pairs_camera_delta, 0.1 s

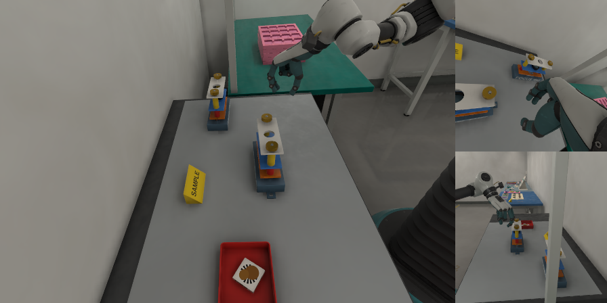R 165 -184 699, 7 74 67, -80 -36 48, 37, tips 15 21 124, 24 72 125, 6 72 125, -10 40 66, -21 39 59. Base. Camera 538, -7 -74 -67

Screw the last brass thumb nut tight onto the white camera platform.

position x=+14 y=-17 z=+8 rotation rx=-0.2 ry=-0.8 rz=-0.7 grip=-1 thumb thumb_x=+0 thumb_y=+0 thumb_z=+0 index index_x=+0 index_y=+0 index_z=+0 middle middle_x=+0 middle_y=+0 middle_z=+0 little little_x=+0 little_y=+0 little_z=+0 | base forward=+0 left=+0 turn_left=+0.0
